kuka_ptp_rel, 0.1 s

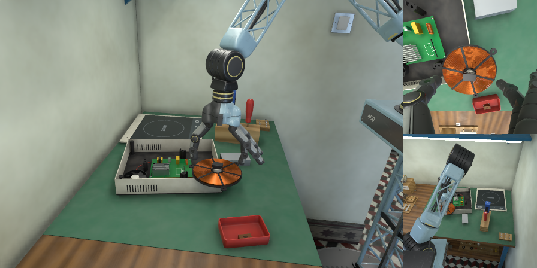R joints 39 45 46 118 -46 38 -137, 632 -13 126, 0 7 -100, -99 12 1, 124, tips 0 -76 176, 30 125 157, 0 71 178, -30 125 157. Torso joints 562. Base. Camera 685 741 557, 0 -90 -43, -100 -2 4

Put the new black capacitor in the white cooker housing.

GRIP(108.6)
SET_thumb({thumb_x 0.0, thumb_y 1.7, thumb_z 0.3})
SET_middle({middle_x 0.0, middle_y -3.0, middle_z 0.2})
